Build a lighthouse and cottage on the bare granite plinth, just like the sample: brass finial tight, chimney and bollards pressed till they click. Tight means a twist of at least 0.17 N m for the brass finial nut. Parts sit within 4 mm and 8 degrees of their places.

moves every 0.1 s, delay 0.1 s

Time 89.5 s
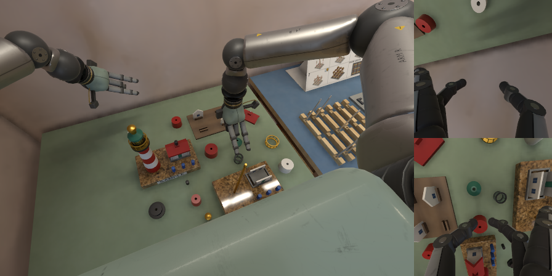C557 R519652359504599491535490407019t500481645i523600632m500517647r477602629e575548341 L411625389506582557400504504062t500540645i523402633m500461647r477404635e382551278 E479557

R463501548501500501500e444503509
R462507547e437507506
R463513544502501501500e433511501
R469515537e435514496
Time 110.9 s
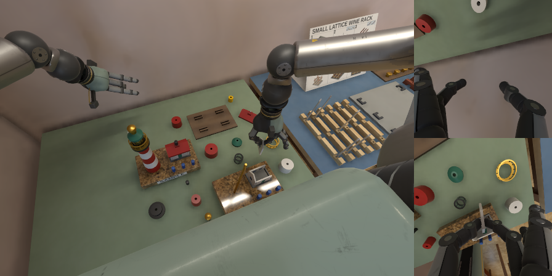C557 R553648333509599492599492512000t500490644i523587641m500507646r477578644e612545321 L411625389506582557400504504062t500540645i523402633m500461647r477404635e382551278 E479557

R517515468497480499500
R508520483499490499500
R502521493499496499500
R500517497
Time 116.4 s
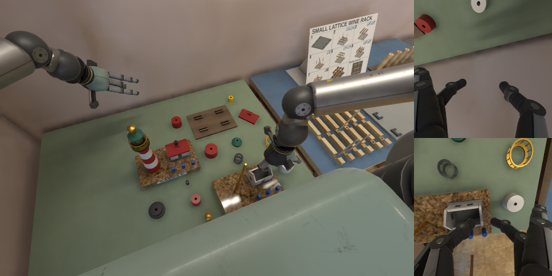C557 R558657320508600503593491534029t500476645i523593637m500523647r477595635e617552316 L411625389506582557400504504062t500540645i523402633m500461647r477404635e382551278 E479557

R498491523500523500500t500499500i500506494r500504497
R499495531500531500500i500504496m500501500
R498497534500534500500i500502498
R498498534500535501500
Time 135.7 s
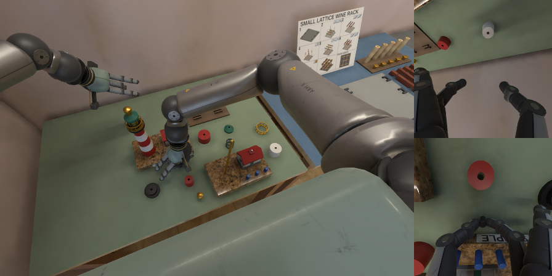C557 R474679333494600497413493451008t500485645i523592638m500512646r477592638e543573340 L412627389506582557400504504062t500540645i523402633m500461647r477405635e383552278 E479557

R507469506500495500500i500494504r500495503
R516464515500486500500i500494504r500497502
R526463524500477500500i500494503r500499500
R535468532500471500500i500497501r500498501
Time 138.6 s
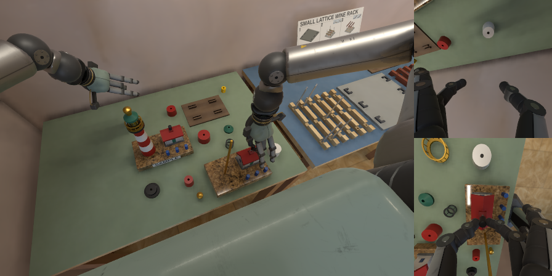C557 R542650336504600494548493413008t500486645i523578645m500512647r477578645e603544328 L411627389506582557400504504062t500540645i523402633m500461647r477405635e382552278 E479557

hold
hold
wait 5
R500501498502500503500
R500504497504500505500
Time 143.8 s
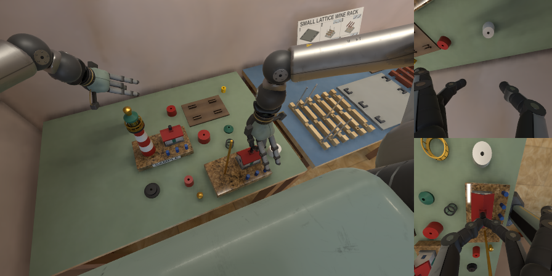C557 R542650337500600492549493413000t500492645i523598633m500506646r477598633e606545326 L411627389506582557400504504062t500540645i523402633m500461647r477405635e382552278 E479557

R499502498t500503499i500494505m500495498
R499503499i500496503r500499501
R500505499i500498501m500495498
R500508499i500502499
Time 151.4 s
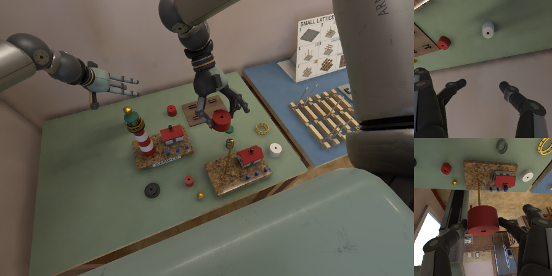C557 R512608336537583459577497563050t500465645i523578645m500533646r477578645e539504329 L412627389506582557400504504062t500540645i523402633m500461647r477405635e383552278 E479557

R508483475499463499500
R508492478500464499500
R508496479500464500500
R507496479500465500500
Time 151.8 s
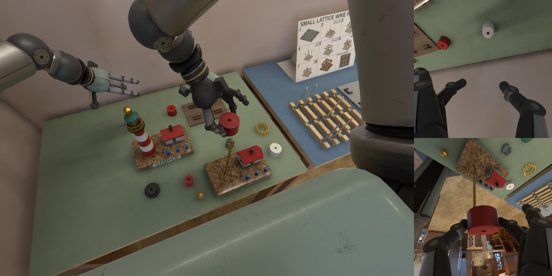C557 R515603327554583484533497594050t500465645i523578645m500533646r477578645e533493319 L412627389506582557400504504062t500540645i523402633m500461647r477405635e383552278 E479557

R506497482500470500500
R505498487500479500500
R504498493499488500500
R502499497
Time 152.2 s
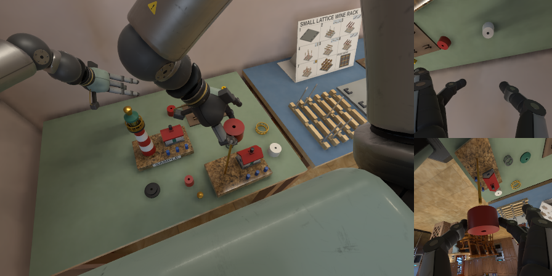C557 R517602322556583503500497600050t500465645i523578645m500533646r477578645e531488314 L411627389506582557400504504062t500540645i523402633m500461647r477405635e383552279 E479557

hold
hold
hold
R501499498501500500500
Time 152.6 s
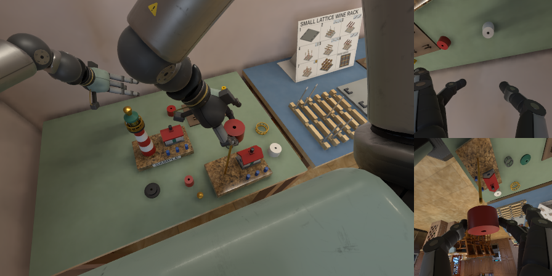C557 R517602322556583503499497600050t500465645i523578645m500533646r477578645e531488314 L412627389506582557400504504062t500540645i523402633m500461647r477405635e383552278 E479557

hold
hold
hold
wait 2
R502504499e501506500
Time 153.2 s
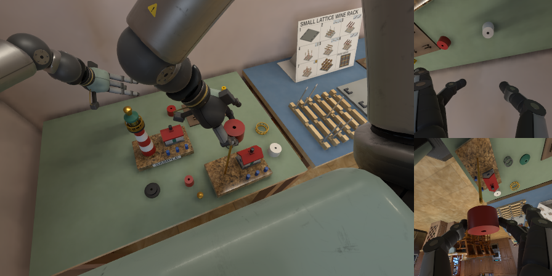C557 R517602321556583503499497600050t500465645i523578645m500533646r477578645e530488314 L411627389506582557400504504062t500540645i523402633m500461647r477405635e383552278 E479557

R502509499
R502513499
R501515500
R501514499
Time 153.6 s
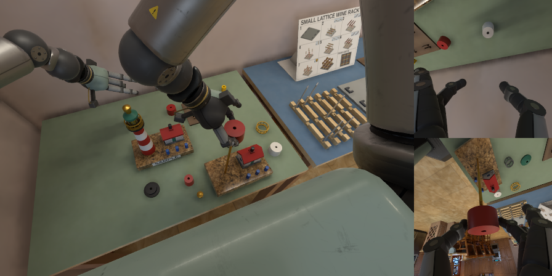C557 R517605322556583503499497600050t500465645i523578645m500533646r477578645e529491316 L411625389506582557400504504062t500540645i523402633m500461647r477405635e383551278 E479557

R501510499500500501500
R501505499
hold
hold
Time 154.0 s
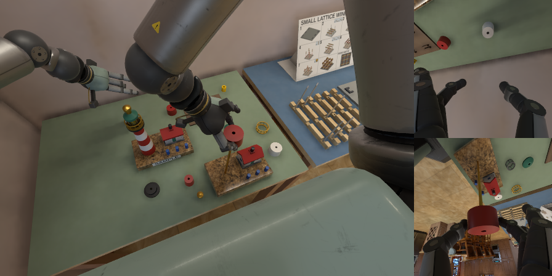C557 R517609322556583503499497600050t500465645i523578645m500533646r477578645e529493317 L412625389506582557400504504062t500540645i523402633m500461647r477405635e383551278 E479557

hold
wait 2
R502499499
hold
hold
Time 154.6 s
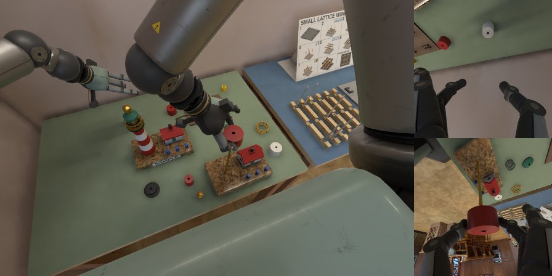C557 R517609322556583503499497600050t500465645i523578645m500533646r477578645e529492317 L412625389506582557400504504062t500540645i523402633m500461647r477405635e383551278 E479557

hold
R501507499
R501517499
R501532500
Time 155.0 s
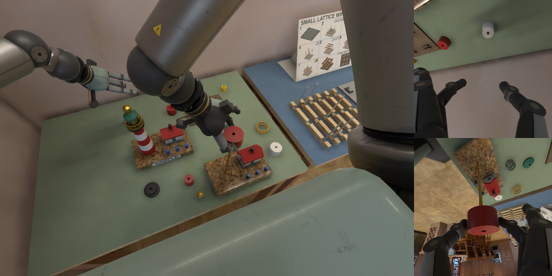C557 R517611322556583503499497600050t500465645i523578645m500533646r477578645e528493318 L411625389506582557400504504062t500540645i523402633m500461647r477405635e383551278 E479557

R500545500
R500553499
R501555499e483552523
R501556499e487555522
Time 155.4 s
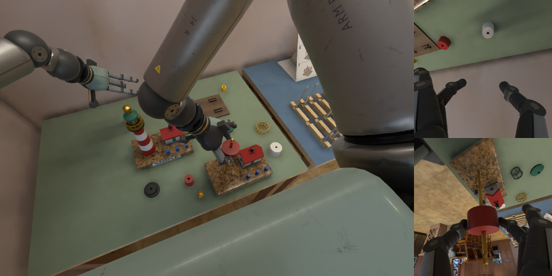C557 R517634322556583503499497600050t500465645i523578645m500533646r477578645e519513328 L412625389506582557400504504062t500540645i523402633m500461647r477405635e383551278 E479557

R501556499e486553515
R501555499e490556513
R501553499e493555510
R501545499
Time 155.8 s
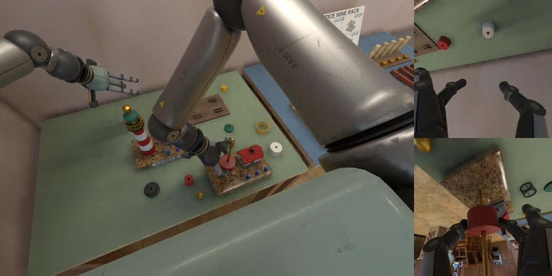C557 R518659322556583503500497600050t500465645i523578645m500533646r477578645e515537334 L412625389506582557400504504062t500540645i523402633m500461647r477405635e383551278 E479557

R501534499e497536502
R500522499e503527504
R501513499e503516503
Re503508502
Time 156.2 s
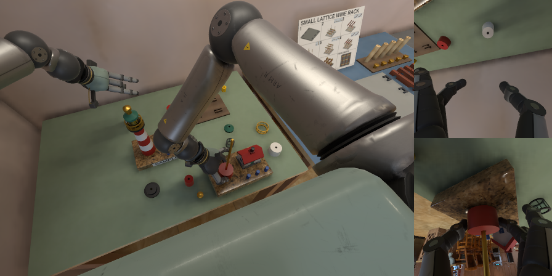C557 R518670322556583503499496600050t500465645i523578645m500533646r477578645e514549335 L412625389506582557400504504062t500540645i523402633m500461647r477405635e383551278 E479557

R501501499
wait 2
Rt500513497m500480495
R501500499500499500500t500504499m500493499
Rt500499500m500501500
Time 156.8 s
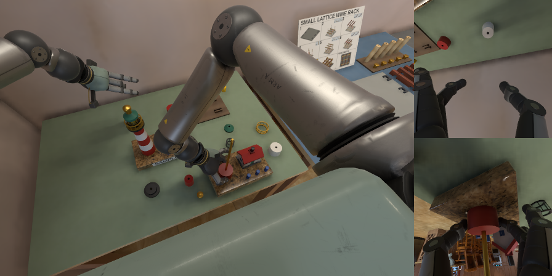C557 R517670321556583504499496600050t500465645i523578645m500533646r477578645e515549335 L412625389506582557400504504062t500540645i523402633m500461647r477405635e383551278 E479557

R501500499500500500500
Rt500499500
R501498500t500499500m500501500
R498494499t500497500m500502500
R494488499t500493500i500508496m500507500r500508496
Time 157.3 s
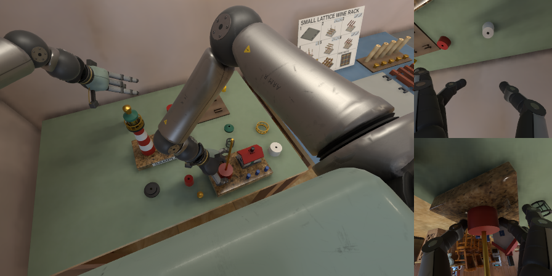C557 R517670321556583504499496600055t500463645i523578645m500536647r477578645e515549335 L412625389506582557400504504062t500540645i523402633m500461647r477405635e383551278 E479557

R490483499t500490500i500516491m500509500r500516491
R488480499500501500500t500490500i500517491m500509500r500517490
R487476504500505500500t500494500i500516490r500516490
R489475511500510500500i500511492r500510492
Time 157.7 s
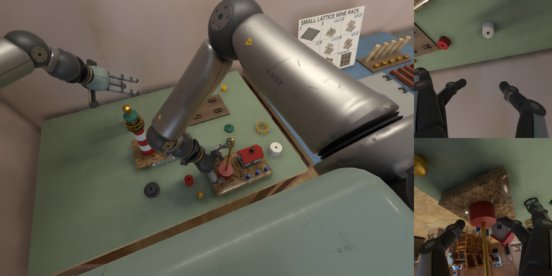C557 R513664321556583504499496600070t500456645i523590638m500543647r477590638e514544334 L412625389506582557400504504062t500540645i523402633m500461647r477405635e383551278 E479557

R499481525500520500500i500507494r500507494
R511490537499529500500t500499500r500504496
R522500545499534500500
R530507547500536500500i500503497r500502499
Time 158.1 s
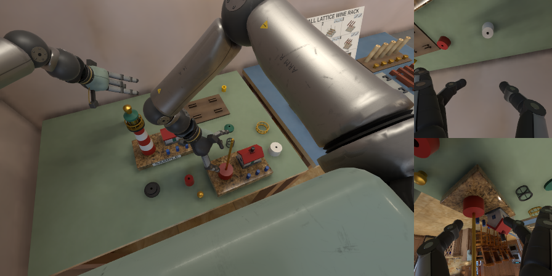C557 R513656334554583484533497594075t500453645i523600632m500546647r477601630e526541339 L412625389506582557400504504062t500540645i523402633m500461647r477405635e383551278 E479557

R537509542500537500500
R543507537500537500500
R552503531500537500500
R559500524500537500500
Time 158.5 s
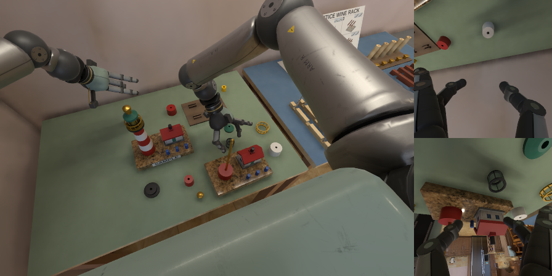C557 R530659351537582458578497563076t500453645i523600632m500546647r477603629e545547343 L412625388506582557400504504062t500540645i523402633m500461647r477405635e383551278 E479557

R562499516501536500500
R564499510500535500500i500504496
R557503502500530500500
R547508496500525499500
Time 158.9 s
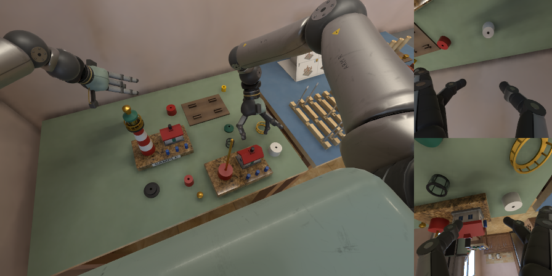C557 R555660357511582444599497514076t500453645i523600631m500546647r477603629e571550342 L411625388506582557400504504062t500540645i523402633m500461647r477405635e382551278 E479557

R540515488500522499500
R535519483500520500500
R526516485500515500500
R515510491501509500500e518512492
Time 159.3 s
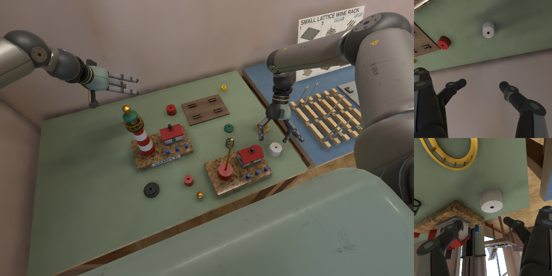C557 R571666353494582443599496485076t500453645i523600631m500546647r477603629e586554338 L411625389506582557400504504062t500540645i523402633m500461647r477405635e382551278 E479557

R507504495501505500500e510509495
R503501496
hold
hold
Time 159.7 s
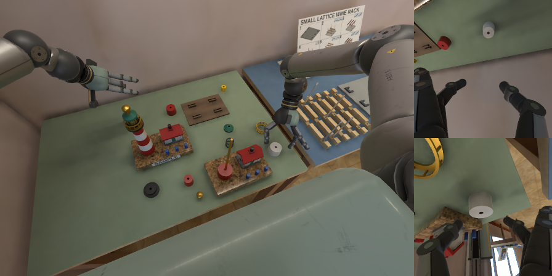C557 R575669351489583445597497475076t500453645i523600631m500546647r477603629e592557334 L411625389506582557400504504062t500540645i523402633m500461647r477405635e382551278 E479557

hold
hold
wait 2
R498498498
hold
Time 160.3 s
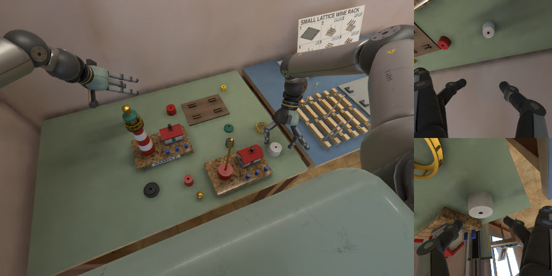C557 R575669351489582445597497476076t500453645i523600631m500546647r477603629e592557334 L411625389506582557400504504062t500540645i523402633m500461647r477405635e382551278 E479557

hold
hold
R499504498t500503500i500502498m500496500
R498509498t500504500m500495500
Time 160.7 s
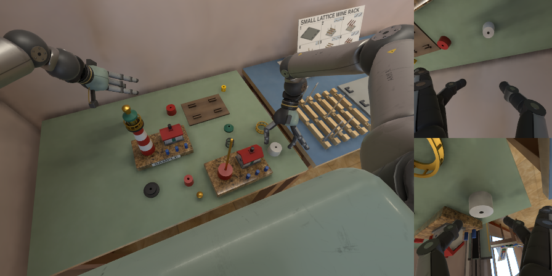C557 R575669351489583445597497476075t500453645i523600631m500546647r477603629e592558335 L411625389506582557400504504062t500540645i523402633m500461647r477405635e382551278 E479557

R498515498m500495500
R498518499t500501500m500499500
R499516499t500506500i500502498m500490499r500499501
R499510499t500501500i500503497m500499500r500500499
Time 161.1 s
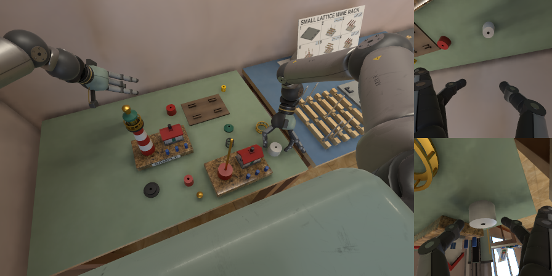C557 R574677351489582444597496476067t500456645i523599632m500541646r477602629e588563335 L411625389506582557400504504062t500540645i523402633m500461647r477405635e382551278 E479557

Rt500504500m500495500r500499500
R500500498t500501500m500503500r500501499
Rt500501500r500504496
Rt500499500m500503500r500504496
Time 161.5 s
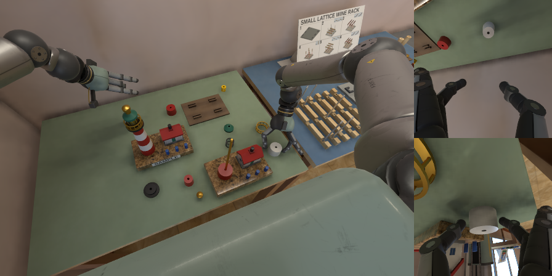C557 R574678351489583445597497476063t500458645i523599633m500539646r477600631e588564336 L411625389506582557400504504062t500540645i523402633m500461647r477405635e382551278 E479557

Rt500502500m500498500r500503497
Rt500505500m500495500
hold
Rt500505500m500495500r500503497
Rt500505500m500495500
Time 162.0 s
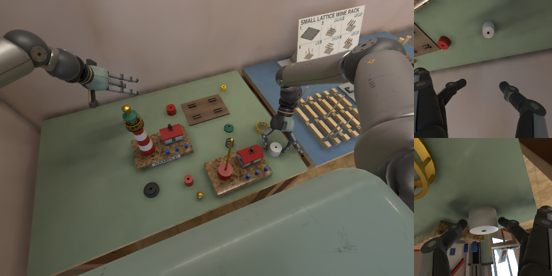C557 R574678351489583445597497476056t500462645i523599633m500535646r477600632e588564336 L411625389506582557400504504062t500540645i523402633m500461647r477405635e382551278 E479557

Rt500505500m500495500
Rt500505500m500495500
Rt500505500m500495500
Rt500503500
Rt500508498i500502499m500487497r500501499
R500498498t500514496i500498501m500477493r500498502
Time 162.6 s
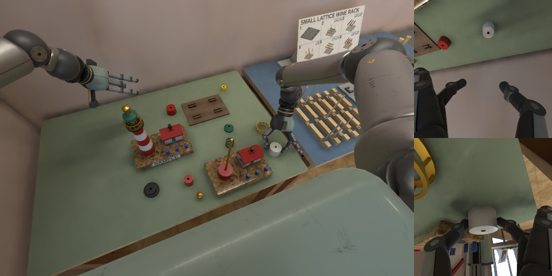C557 R574678351489583445597497476047t500466645i523599633m500531647r477599632e588564336 L411625389506582557400504504062t500540645i523402633m500461647r477405635e382551278 E479557

R500492498t500516495i500495504m500475492r500495504
R499485498500501500500t500517495i500494505m500475492r500494504
R496474497500502500500t500517496i500493505r500494504
R493463495500504500500i500493505m500474492r500494504
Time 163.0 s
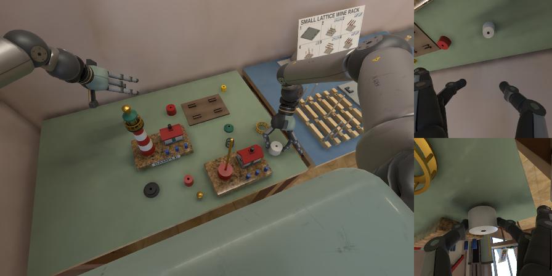C557 R574674350489582445597496475044t500468644i523595636m500530646r477593637e591559334 L411625389506582557400504504062t500540645i523402633m500461647r477405635e382551278 E479557

R486453489500509500500r500493504
R478447483500515500500i500495503r500493504
R472445480500519500500
R469446478499521500500r500494503
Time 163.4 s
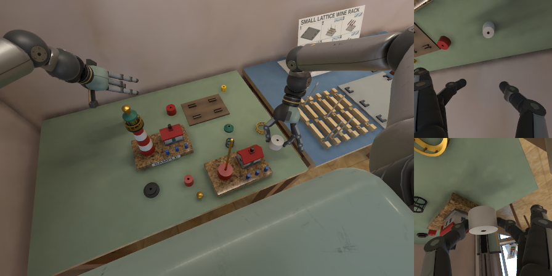C557 R566654346479583448591497458044t500468644i523588641m500530646r477585642e608549324 L411625389506582557400504504062t500540645i523402633m500461647r477405635e382551278 E479557

R467448478499521500500i500497502r500495503
R465447479499521500500
R465448481499519501500i500497502r500496502
R464448482499518501500i500499500r500499500
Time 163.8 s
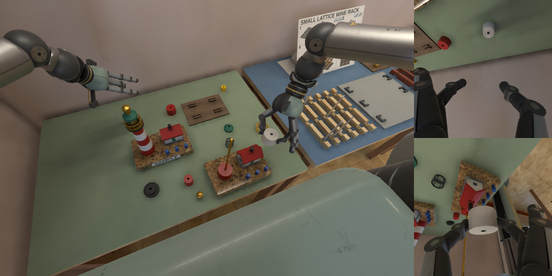C557 R553634338466583456576496435044t500468644i523585642m500530646r477581644e619547314 L411625389506582557400504504062t500540645i523402633m500461647r477405635e382551278 E479557

R463448482499518501500
R464451482499517501500r500499500
R465457482499516501500i500498501
R467464483499516501500i500496502
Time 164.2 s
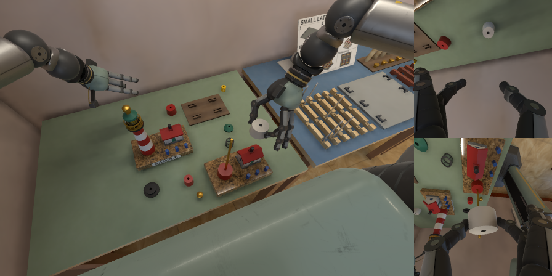C557 R535610331454582467554497416044t500468644i523583643m500530646r477579645e626545305 L411625389506582557400504504062t500540645i523402633m500461647r477405635e382551278 E479557

R467476482500516501500
R468487481500516501500
R474493483499514501500
R483496488499509500500
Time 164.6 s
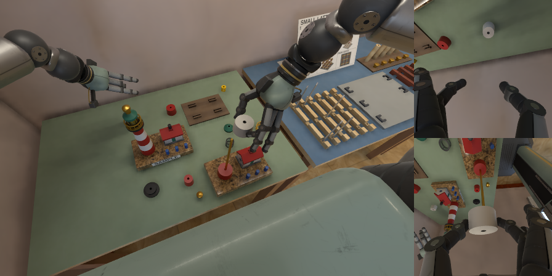C557 R522601324447582479533497406044t500468644i523580645m500530646r477578645e627545303 L411625389506582557400504504062t500540645i523402633m500461647r477405635e382551278 E479557

R491498493500505500500
hold
R500499499500500501500
hold
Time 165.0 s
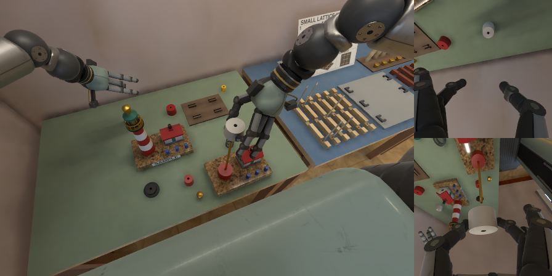C557 R518600322446582482526497404044t500468644i523580645m500530646r477578645e627545304 L411625389506582557400504504062t500540645i523402633m500461647r477405635e382551278 E479557

hold
hold
hold
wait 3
R499504498
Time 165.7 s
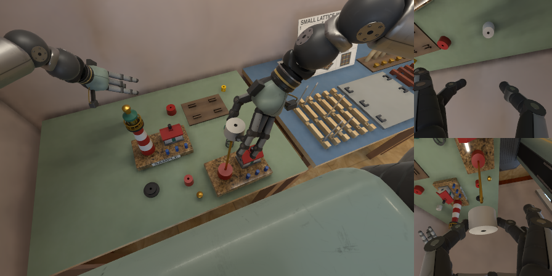C557 R518600322445582482527497404044t500468644i523580645m500530646r477578645e627545303 L411625389506582557400504504062t500540645i523402633m500461647r477405635e382551278 E479557

R498509498500500499500
R498513498
R498515498
R499514498
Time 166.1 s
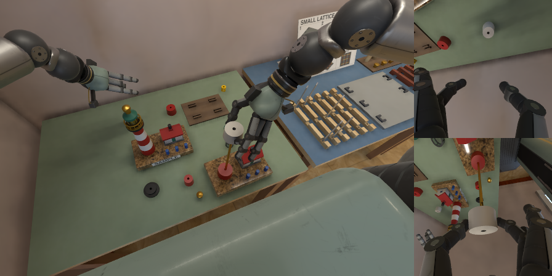C557 R518606321446582482527496404044t500468644i523580645m500530646r477578645e626546305 L411625389506582557400504504062t500540645i523402633m500461647r477405635e382551278 E479557

R500510498
R500505498
hold
hold
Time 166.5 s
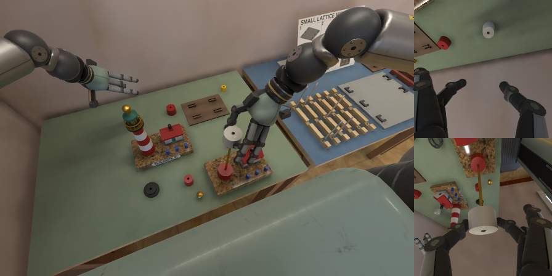C557 R518609321446582482527496404044t500468644i523580645m500530646r477578645e626547305 L411625389506582557400504504062t500540645i523402633m500461647r477405635e382551278 E479557

hold
R500505499e498498502
R500513499e498499503
R500526499e498503504
R499538498
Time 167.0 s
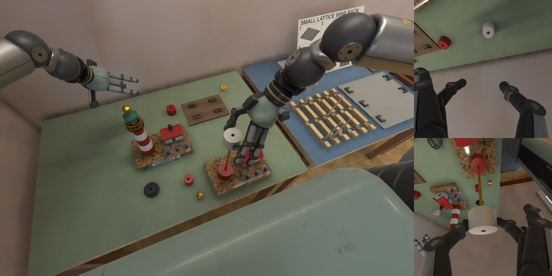C557 R518614321446582482527496404044t500468644i523580645m500530646r477578645e626547305 L411625389506582557400504504062t500540645i523402633m500461647r477405635e382551278 E479557

R499545498
R500548499500500500500
R500550498
R500550498
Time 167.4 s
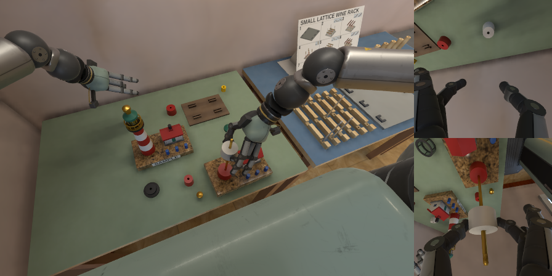C557 R518634321446582481527496404044t500468644i523580645m500530646r477578645e623552309 L411625389506582557400504504062t500540645i523402633m500461647r477405635e382551278 E479557

R500548498e488510515
R500546499
R500537499
R500527498
